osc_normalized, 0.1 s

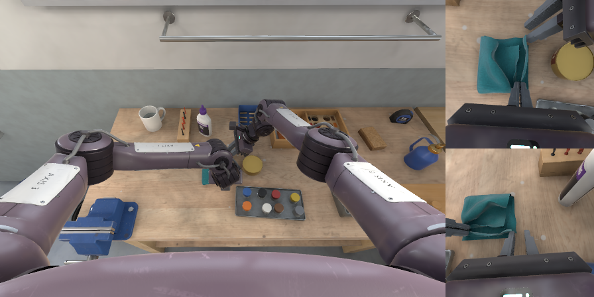R 586 -26 22, -3 57 -82, 100 7 1, 20. L 462 -10 25, 36 -1 -93, -1 -100 0, 2. Base. Head 0 56. Camera 129 -1 738, 55 0 -83, 0 -100 0

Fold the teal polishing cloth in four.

[0.014, -0.009, 0.013, 0.000, 0.000, 0.000, 0.64, 0.000, 0.000, 0.000, 0.000, 0.000, 0.000, 0.94, 0.000, 0.000, 0.000, 0.000, 0.000]
